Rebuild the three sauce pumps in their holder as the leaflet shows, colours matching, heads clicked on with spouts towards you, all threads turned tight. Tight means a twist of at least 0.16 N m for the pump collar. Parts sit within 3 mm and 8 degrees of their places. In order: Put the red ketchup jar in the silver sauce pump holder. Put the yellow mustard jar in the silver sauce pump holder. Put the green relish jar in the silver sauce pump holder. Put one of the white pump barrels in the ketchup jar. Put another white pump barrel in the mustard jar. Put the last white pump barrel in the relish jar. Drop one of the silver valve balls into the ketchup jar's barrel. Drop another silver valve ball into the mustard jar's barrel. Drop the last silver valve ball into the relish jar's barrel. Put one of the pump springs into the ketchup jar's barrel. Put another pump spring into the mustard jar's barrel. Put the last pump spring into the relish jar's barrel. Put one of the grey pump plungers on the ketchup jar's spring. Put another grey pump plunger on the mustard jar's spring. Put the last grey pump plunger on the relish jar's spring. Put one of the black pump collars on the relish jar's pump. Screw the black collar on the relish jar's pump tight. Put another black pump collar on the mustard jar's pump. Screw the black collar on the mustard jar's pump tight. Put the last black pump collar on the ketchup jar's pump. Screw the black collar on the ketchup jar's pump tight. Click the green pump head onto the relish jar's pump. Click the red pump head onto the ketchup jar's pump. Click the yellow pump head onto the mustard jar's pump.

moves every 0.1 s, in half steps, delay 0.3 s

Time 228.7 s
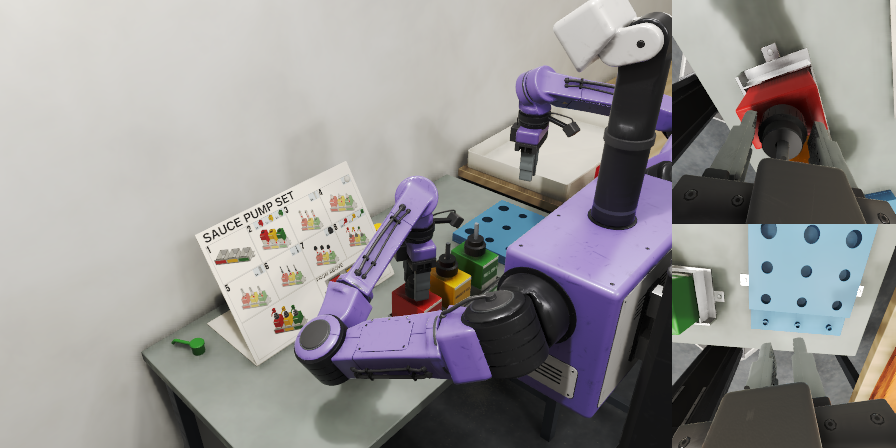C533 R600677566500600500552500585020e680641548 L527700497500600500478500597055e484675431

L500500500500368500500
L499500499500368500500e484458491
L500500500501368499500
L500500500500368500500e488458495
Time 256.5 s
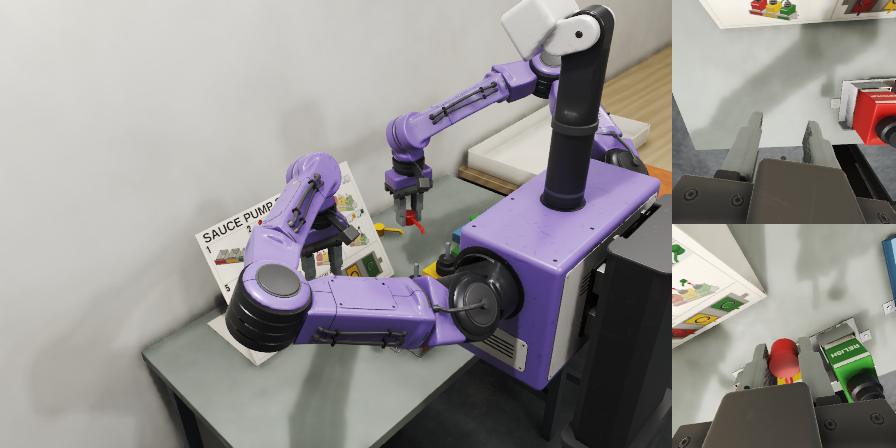C533 R528689543500600501590499544030e606614568 L481677479500600500588500548043e469621396

R500476365500476500500e445470454
R494490369497476500500e436478451
R492502386497480500500e438488455
R492508413497486500500e450494463
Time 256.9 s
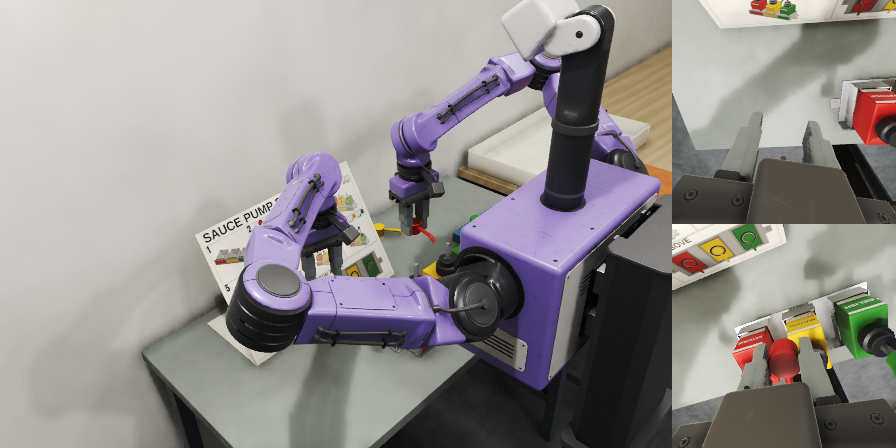C533 R529679517500600501582499558030e597605559 L481677479500600500588500548043e469621396

R494508449e469500478
R497504479499496501500
hold
hold
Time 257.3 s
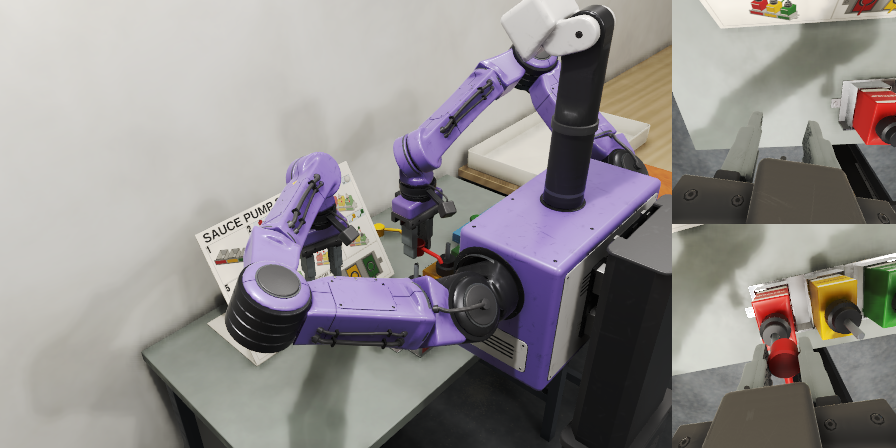C533 R527680498500600501574499567030e587603552 L481677479500600500588500548043e469621396

hold
R497508500500498500500
R497518500
R497524500
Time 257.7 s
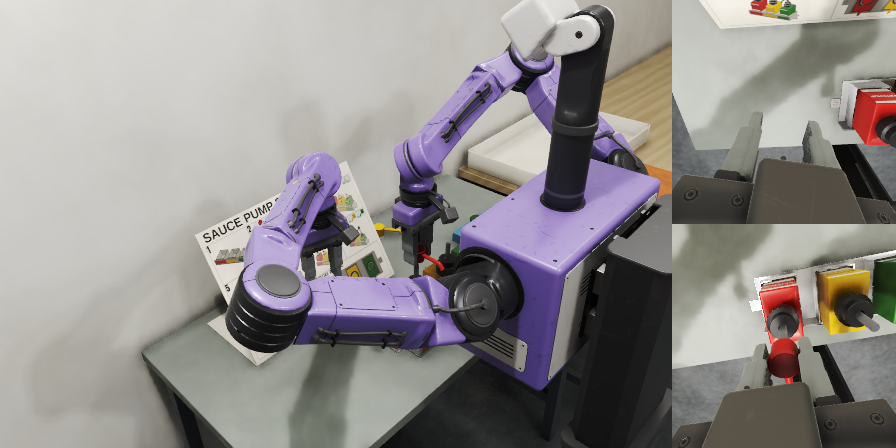C533 R527680496500600500574500568030e587604552 L481677480500600500588500548043e469621396

R499524501500498500500
R500522500
R500520500
R500520500
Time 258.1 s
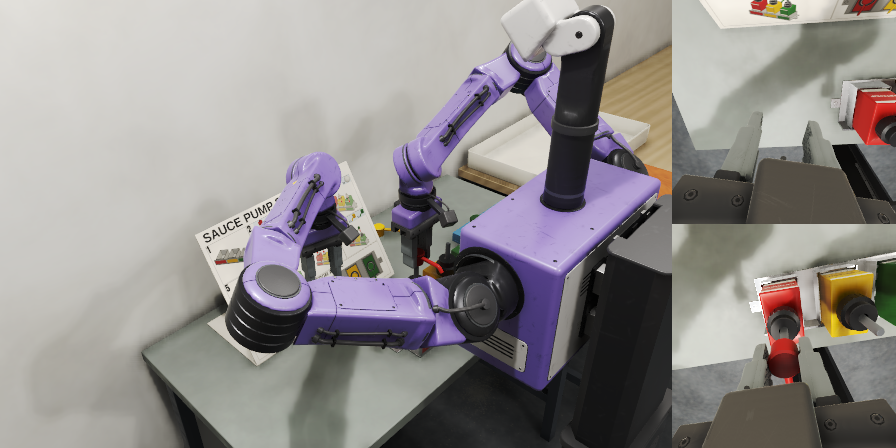C533 R527683496500600500573500568030e586605552 L481677479500600500588500548043e469621396

R501524501e490514505
R501528501
R501532501
hold
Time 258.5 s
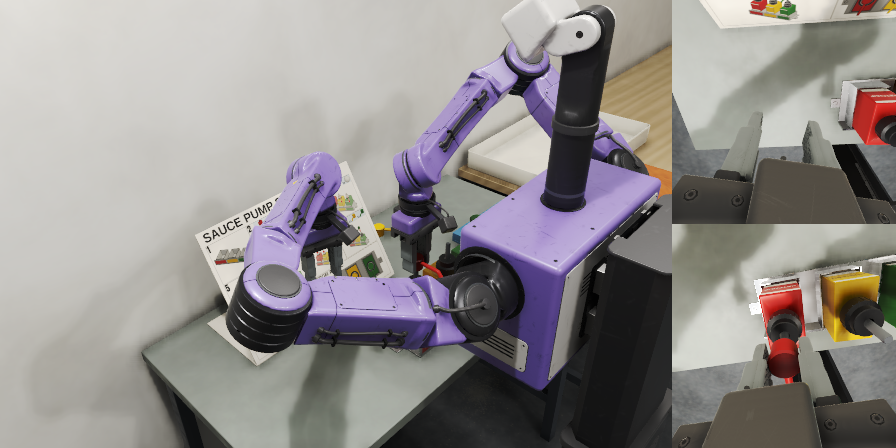C533 R527685496499600500573500569030e585606552 L481677479500600500588500548043e469621396

R501526501 L497500500
hold
hold
hold
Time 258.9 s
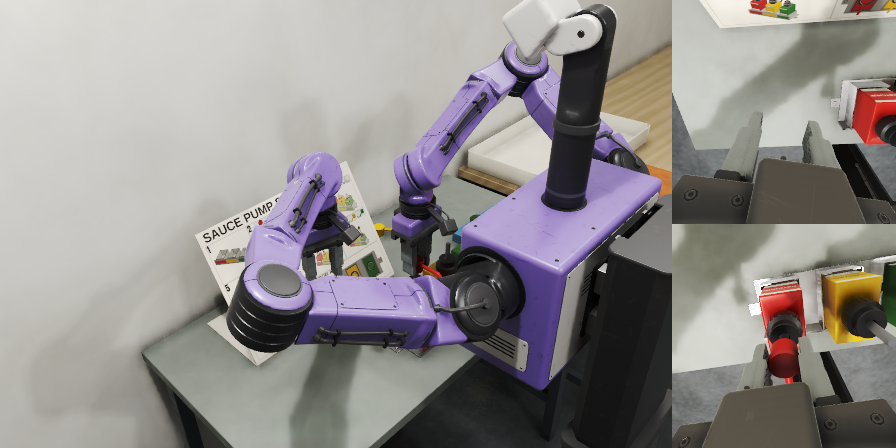C533 R527686496499600500573501569030e584606552 L482677479500600500588500548043e469621396

R500514503
R500504503500500497513
R500502503
R500498500
hold
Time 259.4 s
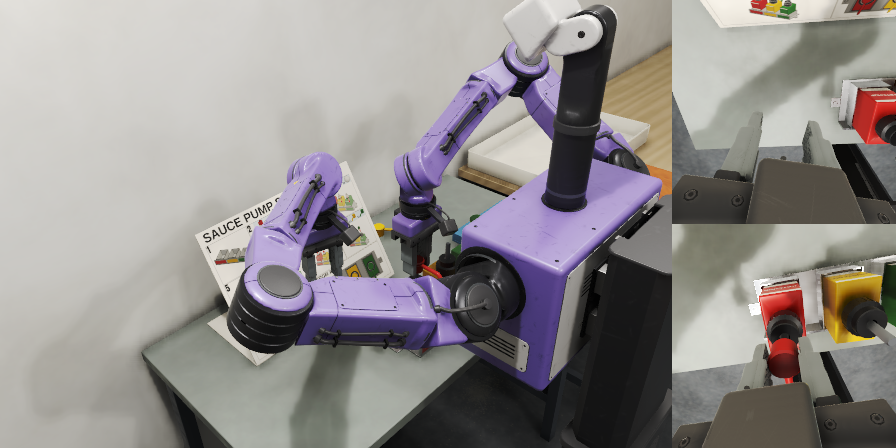C533 R527686496499600500573501569030e584606552 L481677479500600500588500548043e469621396

R503492500
R501468501e510492501
R499444507e521484503
R501440538500494500500e539490519
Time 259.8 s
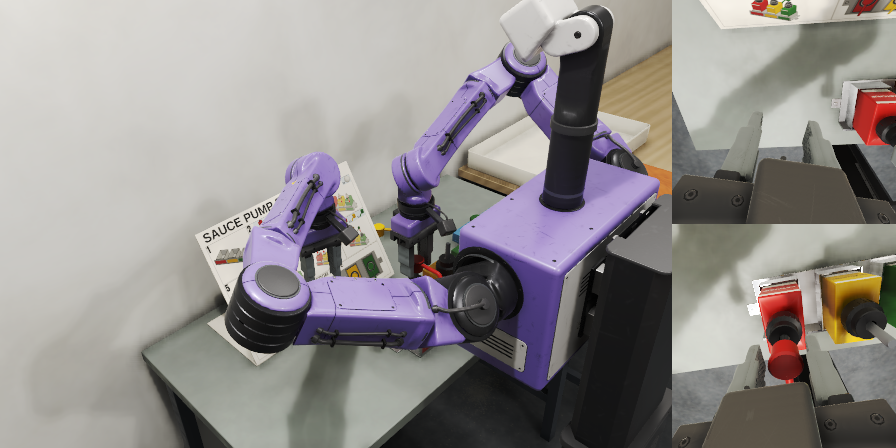C533 R527686496500600500573500569043e584606552 L481677479500600500588500548043e469621396

R506458575500488500500e550506540
R506492607500484500500e556530558
R505524623500482500503e552546562
R503546629500480500500e549556560
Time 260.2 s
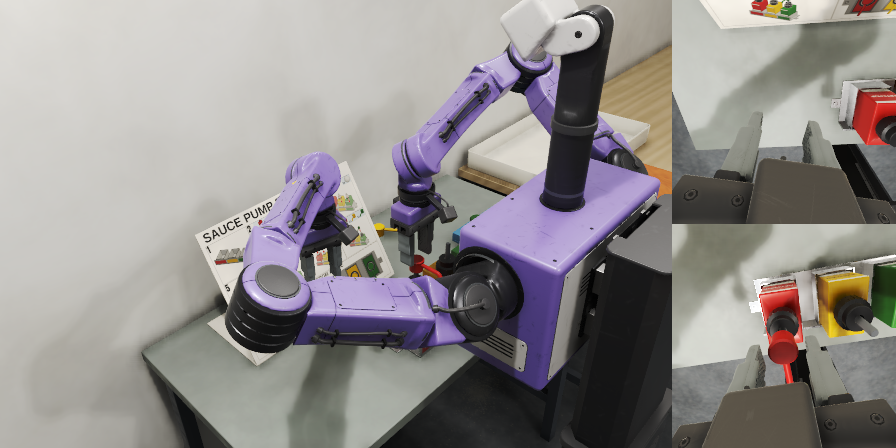C533 R527679498500600500572500569043e588604553 L481677479500600500588500548043e469621396

R500550626500480500500e546560554
R496552625501480499500e539558546
R493550625501480499500e533560541
R489552627503480500500e527558532
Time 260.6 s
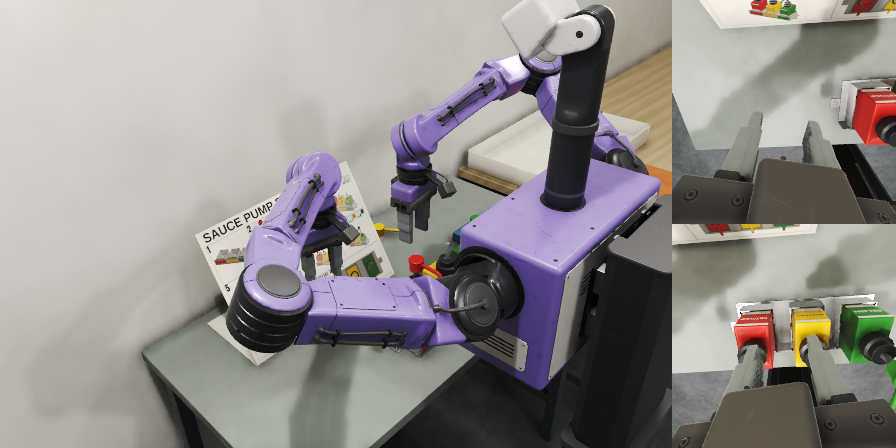C533 R528680519500600500564501577046e598611563 L481677479500600500588500548043e469621396

R486552627501480501500e521558527
R480552624501480501500e511554521
R477550625501480501504e504552517
R473550623501480501500e492550512
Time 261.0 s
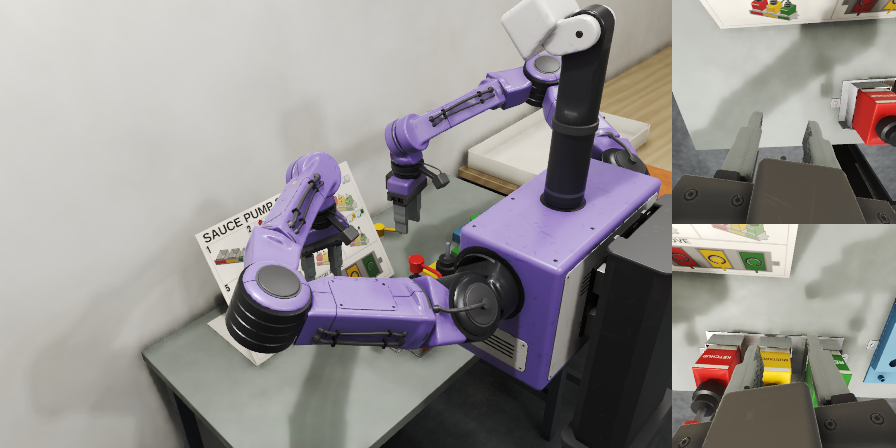C533 R526691544500600500553500585046e605624572 L481677479500600500588500548043e469621396

R470550623501480501500e485550508
R466550622503480500500e469548502
R463550620503480500500e460548497
R461558613501480501500e453556493
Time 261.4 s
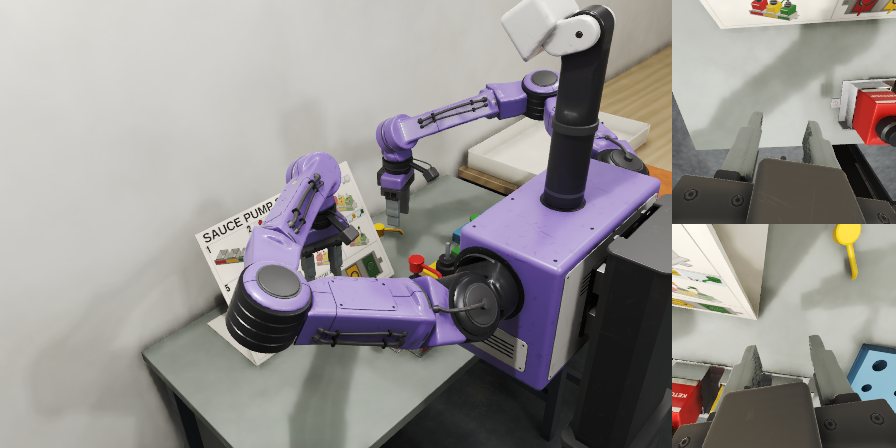C533 R522700566500600499542501591050e605634575 L481677479500600500588500548043e469621396

R463568601501480501500
R471574571501484501500
R481568542501488501500
R491544516
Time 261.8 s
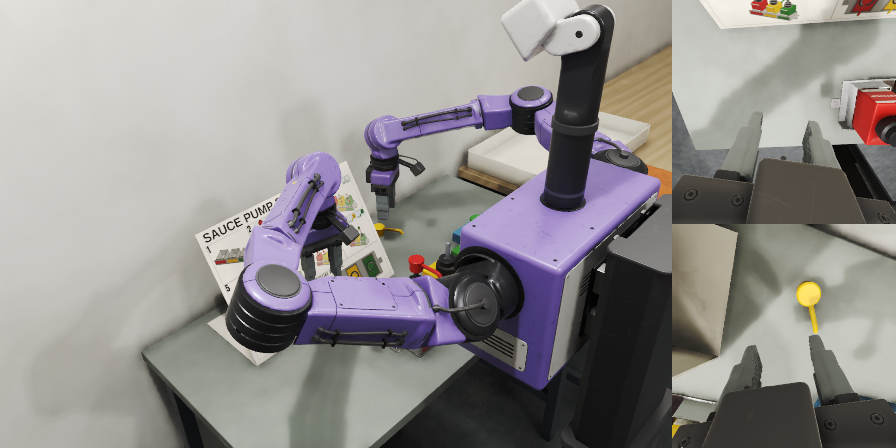C533 R516709587501600499530500595050e597643574 L481677479500600500588500548043e469621396

hold
hold
R499500499501498501500
hold
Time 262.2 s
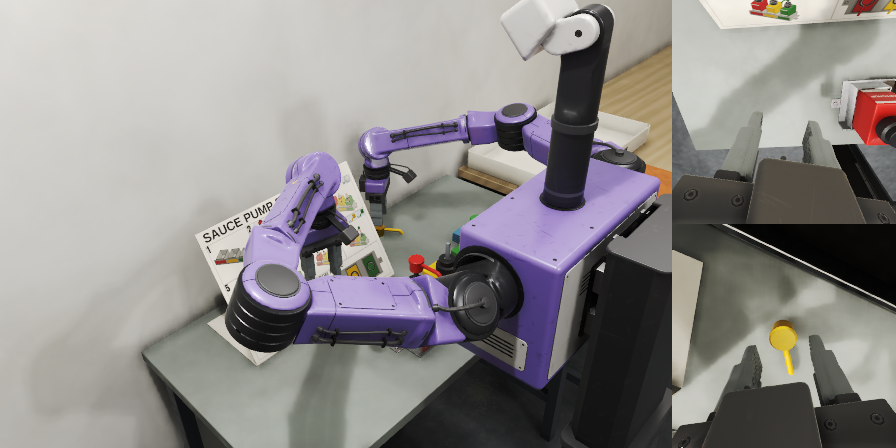C533 R514720595501600499523500597050e592648572 L481677479500600500588500548043e469621396

hold
R499524499500502500500
R499546499
R499556499
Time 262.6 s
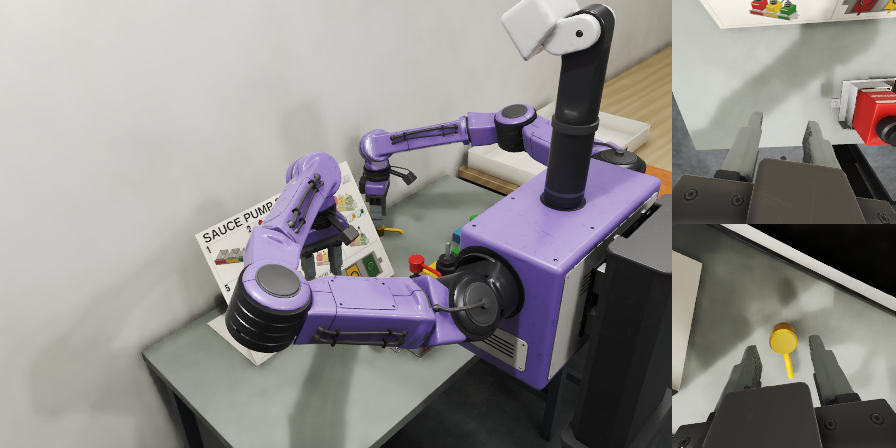C533 R513720595500600500522500597050e593648572 L481677479500600500588500548043e469621396

R499544499
R500526500
R500512500e504510498
Re503510500
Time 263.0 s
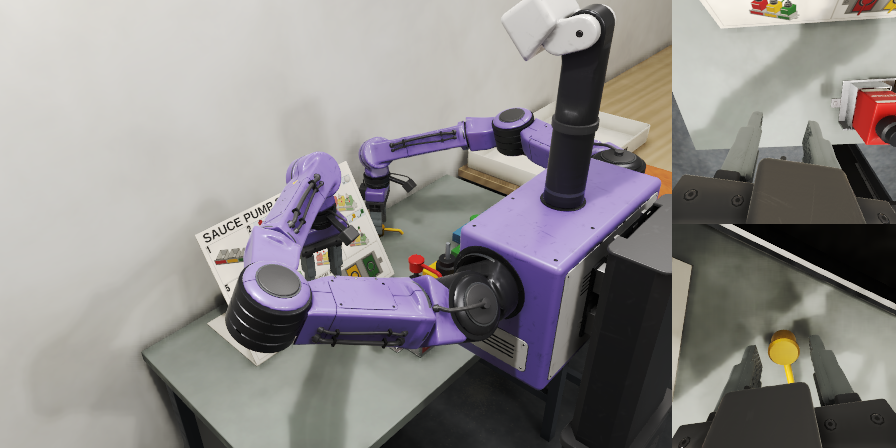C533 R513726595500600500523500597050e591651571 L481677479500600500588500548043e469621396

hold
hold
R500500500500500500469
hold
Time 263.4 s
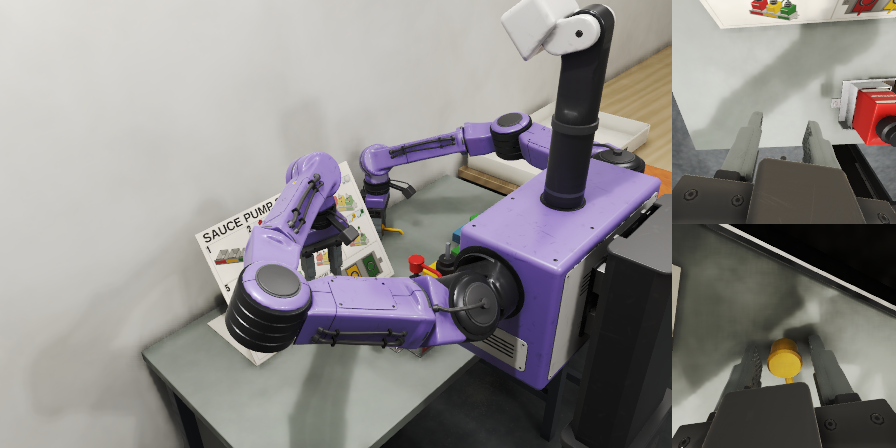C533 R513730595500600500523500597050e591653571 L481677479500600500588500548043e469621396

hold
hold
R501496499
R503472494500502500500
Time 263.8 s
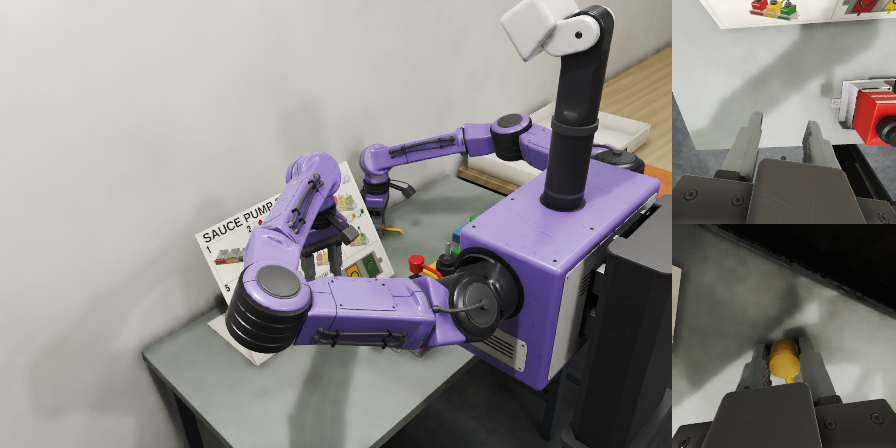C533 R513730595500600500523500597030e591654571 L481677479500600500588500548043e469621396

R506444487500504500500
R515418465500510500500
R524406441500516500500e546442517
R532408419500520500500e550438516
R537414407499522499500e552442511
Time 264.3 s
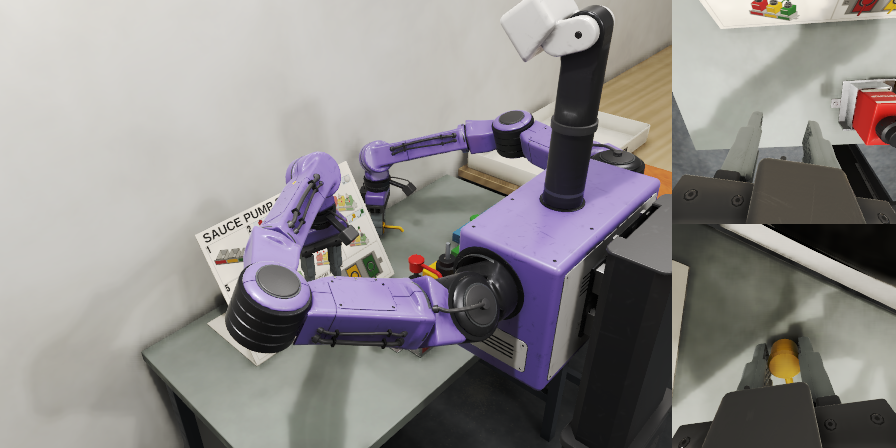C533 R513726594500600500524500597030e592651572 L481677479500600500588500548043e469621396

R541424400499522499500e546442506
R541430397499522499500e541446502
R544434394499522499500e537448498
R543436391499522499500e529448494
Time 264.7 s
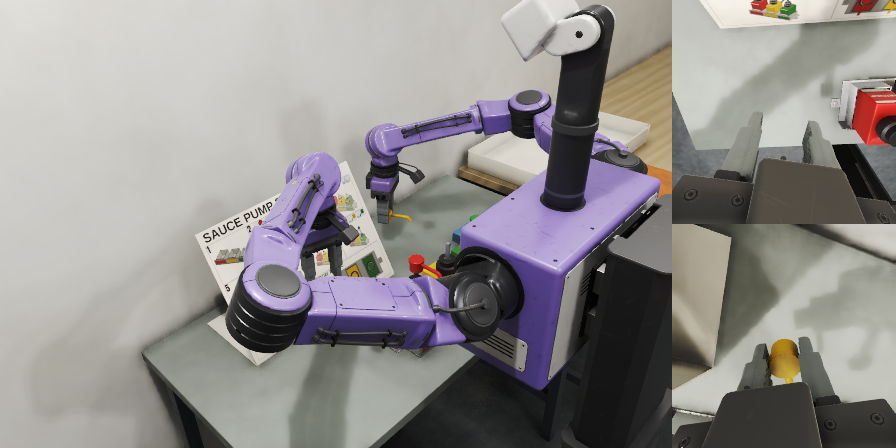C533 R518710581499600501535499594030e601640575 L481677479500600500588500548043e469621396

R545438390497522497500e526448491
R545440390497522497500e519446488
R543440391499522499500e515444484
R543440391499522499500e513442479
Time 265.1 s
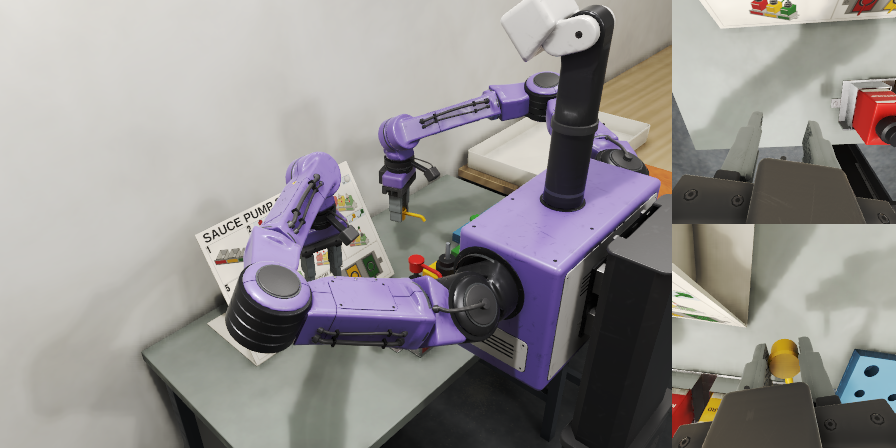C533 R527696561499600501549499587030e609628574 L481677479500600500588500548043e469621396

R545444387499522499500e509444478
R546452386499522499500e504444474
R547464381499522499500e496444472
R547476384499522499500e490448469
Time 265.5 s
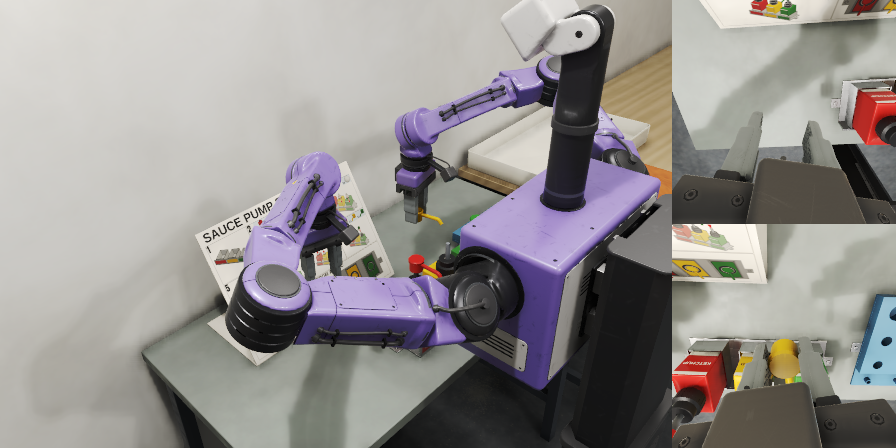C533 R533687544499600501559500581030e612621572 L481677479500600500588500548043e469621396

R540488399499520499500e487458472
R531500423497514500500e487472478
R516504455497508500500e489484488
R507502480e494494495
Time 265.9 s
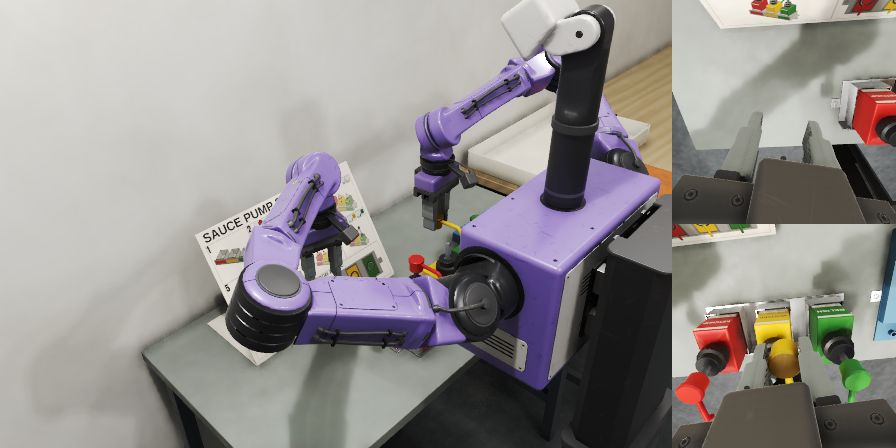C533 R541680523500600501569499572030e611611567 L481677479500600500588500548043e469621396

Re497500500
hold
hold
R499510501
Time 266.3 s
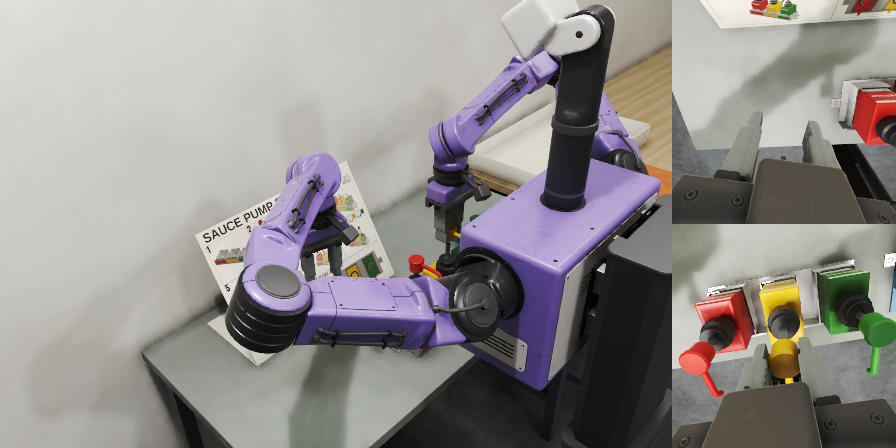C533 R545680513500600500574500568030e610607564 L481677479500600500588500548043e469621396

R497518503
R497524503500498500500
R499524501
R500522500
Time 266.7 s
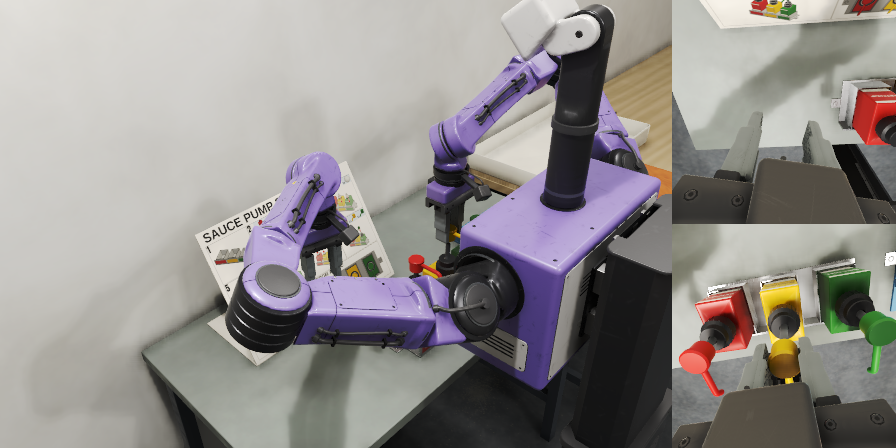C533 R545680513500600500574500568030e610607565 L481677479500600500588500548043e469621396

R500520500
R500520500
R500524500
R500530500e489514506
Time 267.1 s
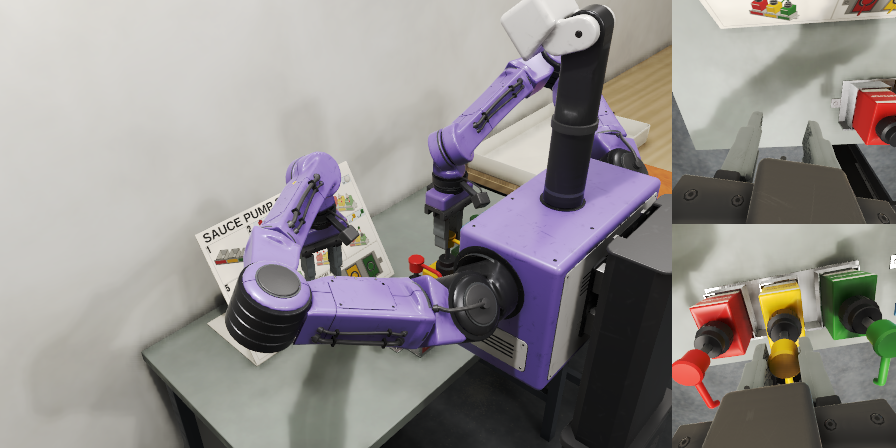C533 R545684514500600500573500568030e608609565 L481677479500600500588500548043e469621396

R501532501e489516506
R501526501e490514505
Re492512503
hold
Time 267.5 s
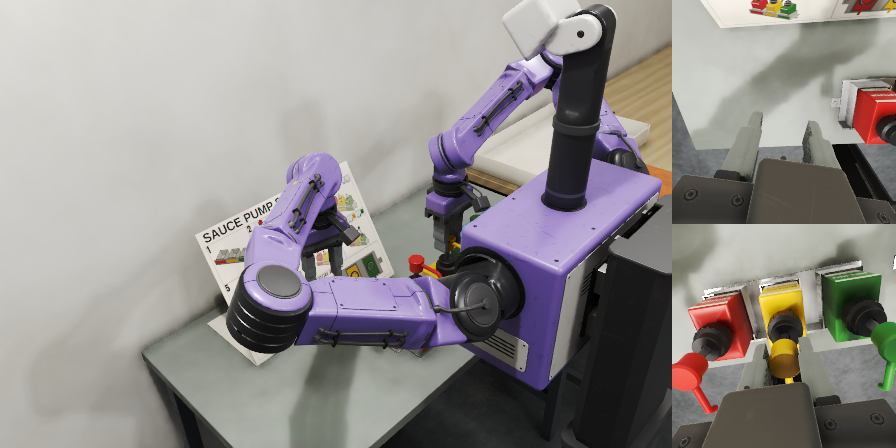C533 R545686513499600500573501568030e607609565 L481677479500600500588500548043e469621396

hold
R501514501
R501504501501500499513
R500502503
hold
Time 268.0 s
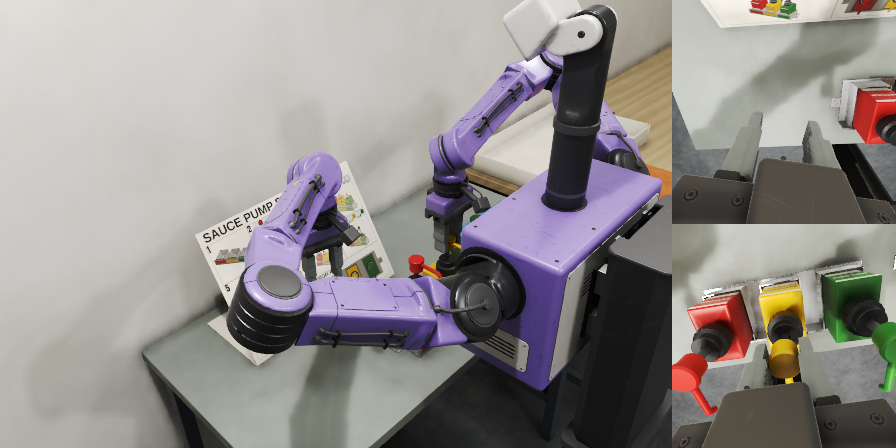C533 R545686513499600500573500568030e607610566 L481677479500600500588500548043e469621396

R500496500
R501492499
R501474499
R501450501500500500503e520488496
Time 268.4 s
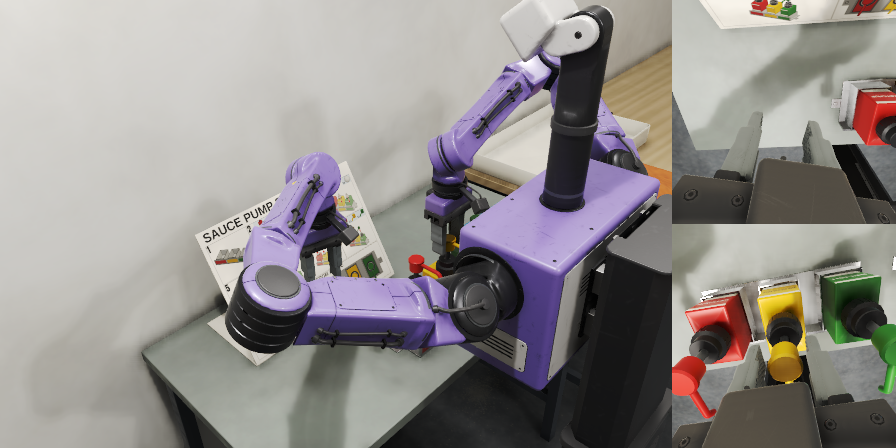C533 R545687514500600501573500568043e607609565 L481677479500600500588500548043e469621396

R511426518e544486499
R525414538500500500509
R540412557
R548420570499500499507
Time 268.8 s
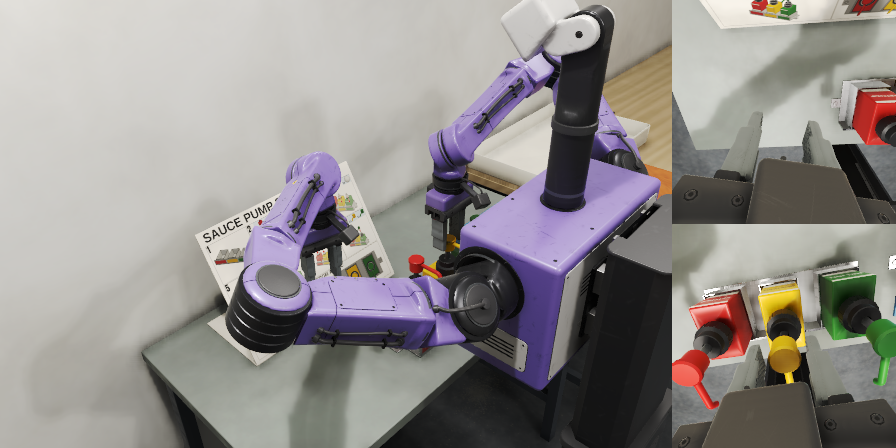C533 R545681514500600501573500568046e611607565 L481677479500600500588500548043e469621396

R555434579e600520509
R559450587499500499508e598534510
R562468593501500499500e595544510
R562484593e587550508
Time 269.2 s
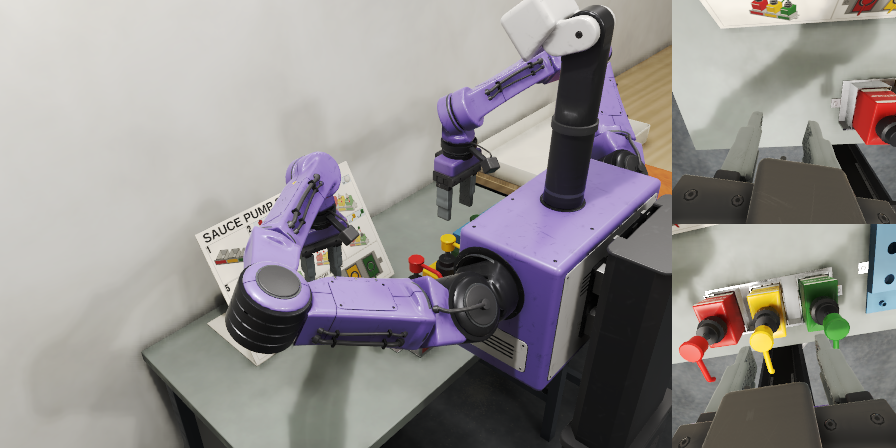C533 R551667522499600500573500568062e623606565 L481677479500600500588500548043e469621396

R555496579
R542504559
R523506534
R511504515
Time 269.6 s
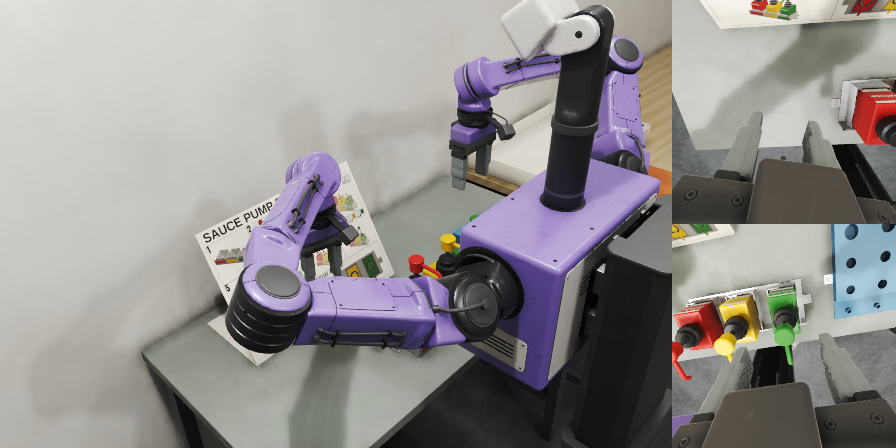C533 R563660540499600500573501568070e643616567 L481677479500600500588500548043e469621396

hold
hold
hold
hold
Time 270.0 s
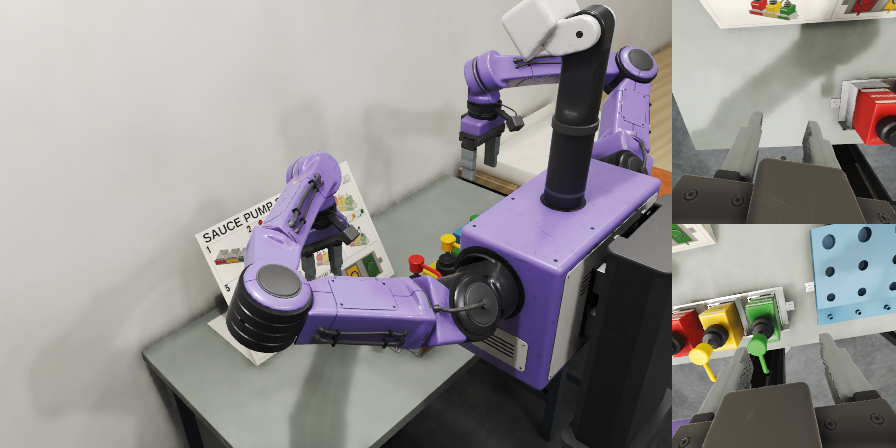C533 R567661546500600500573500568070e647619567 L481677479500600500588500548043e469621396

hold
hold
hold
hold
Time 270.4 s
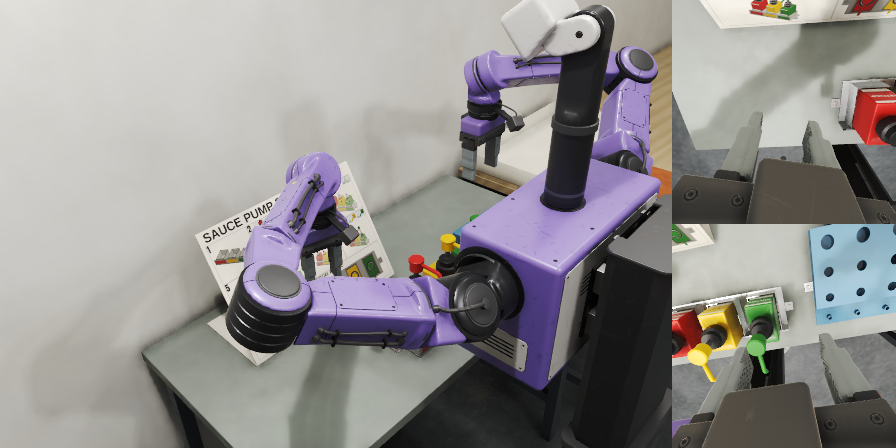C533 R567661546500600500573500568070e647618567 L481677479500600500588500548043e469621396

hold
hold
hold
hold
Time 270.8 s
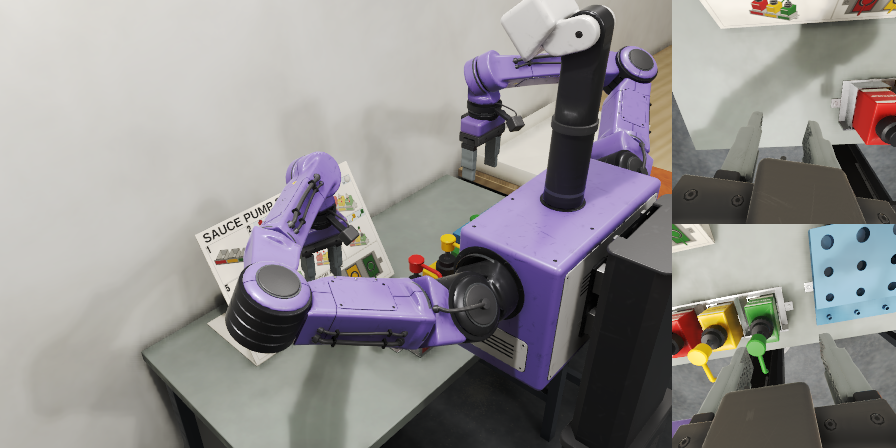C533 R567661546500600500573500568070e647618567 L481677479500600500588500548043e469621396

done
